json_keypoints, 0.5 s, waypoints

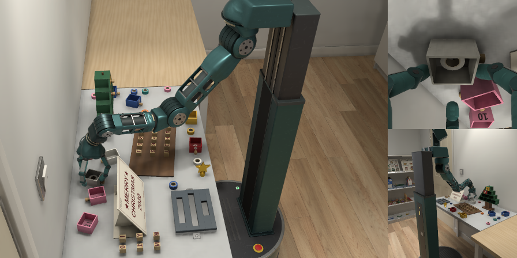R 638 176 43, 15 30 -94, -57 80 17, 64, tips 0 -40 153, 35 20 152, -34 20 153. Base. Camera 509 1327 1228, -16 -75 -64, -98 18 4
{"arm": {"points": [620.0, 138.9, 155.4, 661.9, 141.9, 35.5, 613.9, 209.1, 49.7], "thumb": [0.0, -40.3, 152.5], "index": [35.5, 20.5, 152.1], "middle": [-33.9, 19.6, 152.7]}, "base": [0.0, 0.0, 0.000]}

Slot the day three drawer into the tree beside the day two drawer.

{"arm": {"points": [620.2, 138.9, 154.9, 654.0, 153.3, 37.4, 622.3, 197.8, 46.8], "thumb": [0.0, -28.1, 149.5], "index": [19.8, 11.3, 148.0], "middle": [-18.0, 10.4, 147.8]}, "base": [0.1, 0.0, 0.000]}
